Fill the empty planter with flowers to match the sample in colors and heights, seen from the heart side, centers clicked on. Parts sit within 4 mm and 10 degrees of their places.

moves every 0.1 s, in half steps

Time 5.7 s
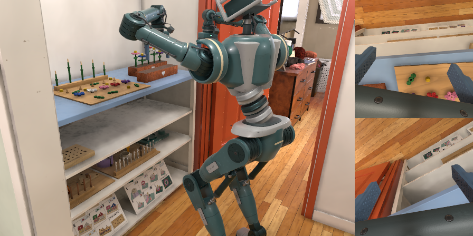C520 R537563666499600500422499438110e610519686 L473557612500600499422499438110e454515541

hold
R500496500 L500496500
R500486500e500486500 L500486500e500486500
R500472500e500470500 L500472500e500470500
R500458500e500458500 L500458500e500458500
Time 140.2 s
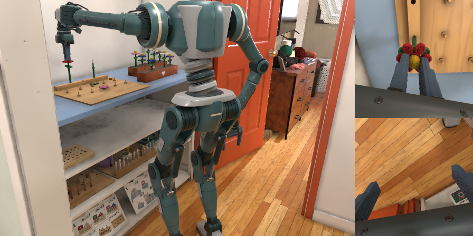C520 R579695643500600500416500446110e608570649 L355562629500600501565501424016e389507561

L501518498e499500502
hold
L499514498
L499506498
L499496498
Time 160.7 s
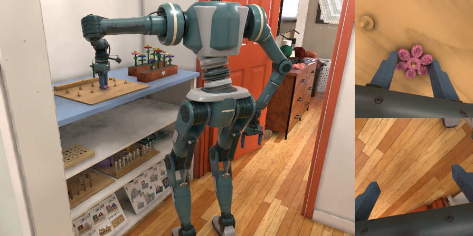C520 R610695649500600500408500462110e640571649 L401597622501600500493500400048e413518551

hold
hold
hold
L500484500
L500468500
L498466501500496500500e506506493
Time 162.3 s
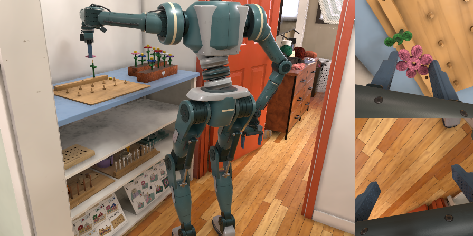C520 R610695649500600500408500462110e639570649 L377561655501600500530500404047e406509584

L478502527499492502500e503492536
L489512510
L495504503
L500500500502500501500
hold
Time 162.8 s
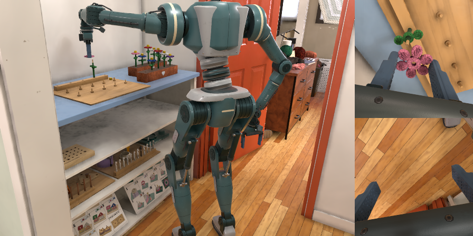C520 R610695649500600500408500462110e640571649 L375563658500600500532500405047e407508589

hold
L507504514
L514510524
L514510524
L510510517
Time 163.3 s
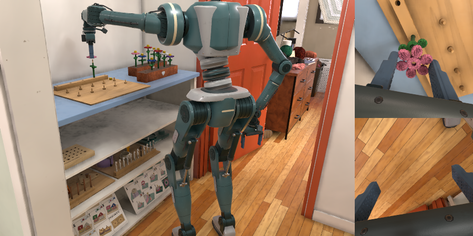C520 R610695649500600500408500462110e640571649 L378564662500600500532500405047e407508592

L504510509
L501512502
L500510500
L501510498
L501512498
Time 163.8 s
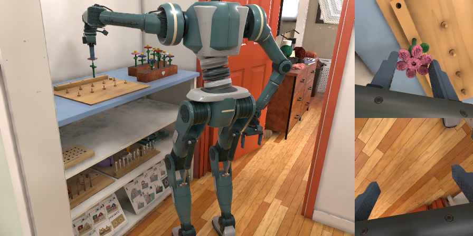C520 R610695649500600500408500462110e640571649 L378567662500600500532500405047e407509593

L500512500
hold
L500502500
hold
hold
L500506500
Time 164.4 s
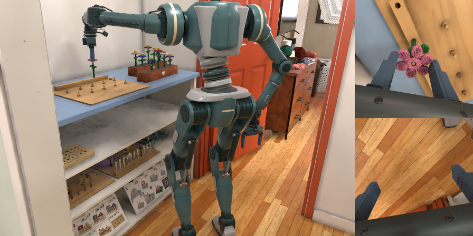C520 R610695649500600500408500462110e640571649 L378569662500600500532500405047e407509593

L500514500
L500514500
L500510500500500500511
hold
L500502500
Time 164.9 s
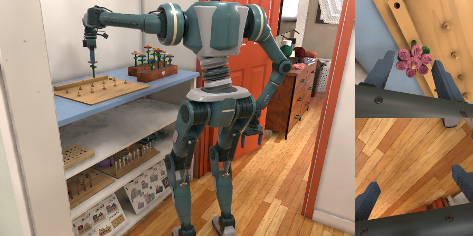C520 R610695649500600500408500462110e640571649 L378571662500600500532500405058e407510593

hold
L500498500
L500490500
L500480500500502500470
L503470503500506500500
L513468507500512500500
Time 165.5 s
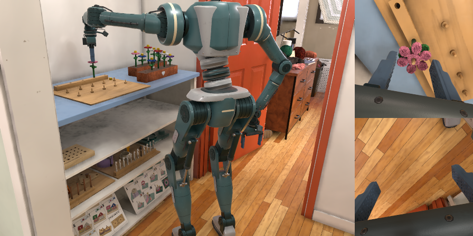C520 R610695649500600500408500462110e640571649 L378568662500600500530500405047e407509593

L537488524500524500500
L563520537498536499500
L573552544498540499500
L569576543500538500500
L554590533501528498500
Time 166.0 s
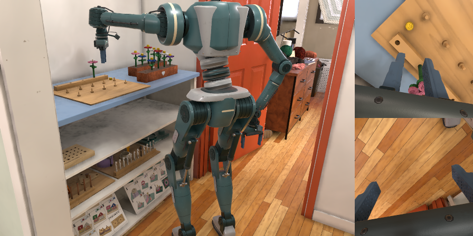C520 R610695649500600500408500462110e640571649 L393575671500600500501500400028e407511598

L536592520501518498500e504526524
L518572509502510501500e502520517
L508546502e502512509
L502522501
hold
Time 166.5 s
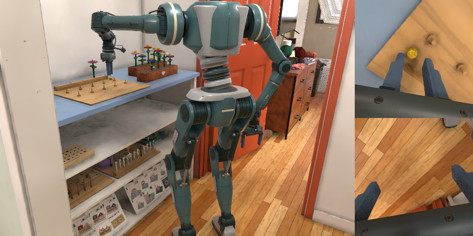C520 R610695649500600500408500462110e639570649 L398591674500600500492500400028e408515602

hold
hold
L501514502
L503528505498500499500
L501532504
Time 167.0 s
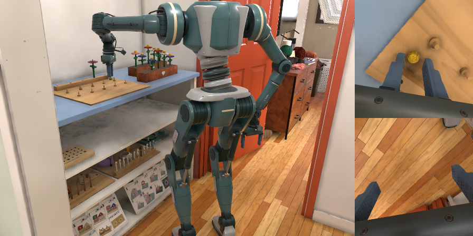C520 R610695649500600500408500462110e639570649 L399595675500600499492499400028e408517603

L499526502
L500516500
L501510498
hold
hold
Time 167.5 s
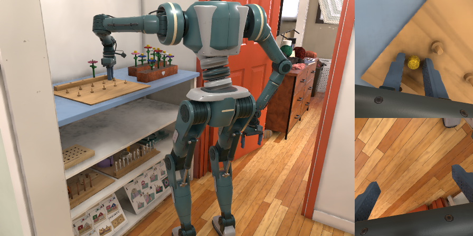C520 R610695649500600500408500462110e639570649 L399599675500600499492499400028e409518605

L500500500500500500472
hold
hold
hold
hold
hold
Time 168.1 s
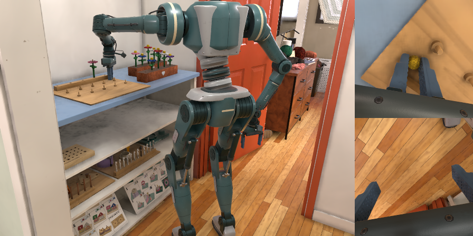C520 R610695649500600500408500462110e639570649 L399599675500600499492499400017e409518605

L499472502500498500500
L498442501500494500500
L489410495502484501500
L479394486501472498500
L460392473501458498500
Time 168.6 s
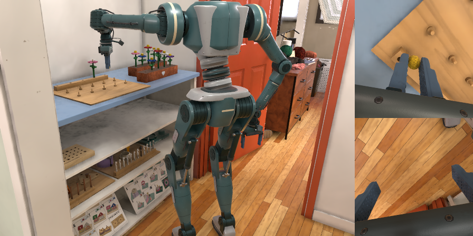C520 R610695649500600500408500462110e639570649 L395578673501600500507500400018e408513600

L442402462500444500500
L429422457500438500500e498474468
L429440457500440500500e500476477
L443458465500452500500e500484484
L461472475500466500500e501492490
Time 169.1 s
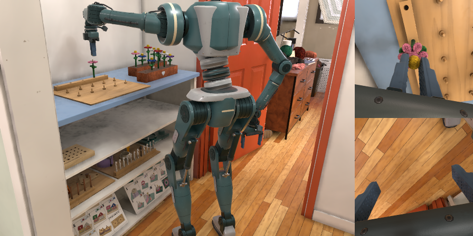C520 R610695649500600500408500462110e640571649 L379561663501600501554500416017e407507593

L478486488498482501500e501502498
Le499504504
L500502500
hold
hold
hold
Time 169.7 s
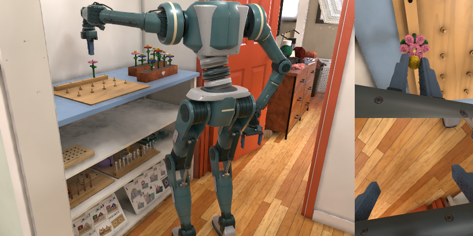C520 R610695649500600500408500462110e639570649 L377560662500600500558500419017e407507592

hold
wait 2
L501510502
L503520503
L503522503
L502520501502500501500
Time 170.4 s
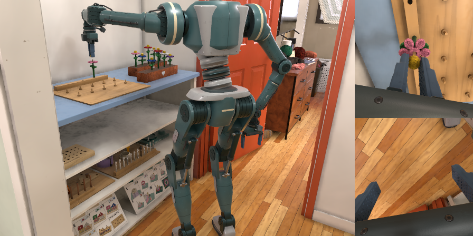C520 R610695649500600500408500462110e639570649 L378564662500600500558500419017e407508593

L500516500
L500512500
L500510500
L500510500
L500510500
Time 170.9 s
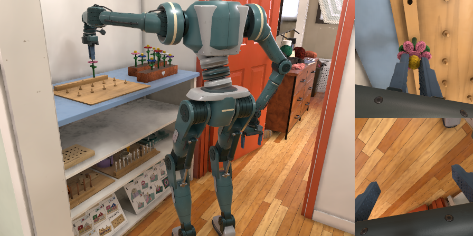C520 R610695649500600500408500462110e639570649 L378567662500600501558501419017e407509592

L500510500
L500508500
hold
hold
hold
L500506500
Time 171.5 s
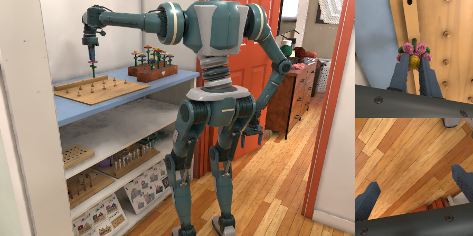C520 R610695649500600500408500462110e639570649 L378568662500600501558501419017e407509592

L500514500
L500514500
L501516498
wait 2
L498504499
L498494499
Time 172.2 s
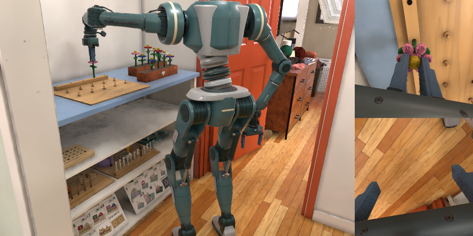C520 R610695649500600500408500462110e639570649 L378569662500600501558501419017e407510592

L498482499
L500472500
L500466500
L500464500
L502470501500506500500
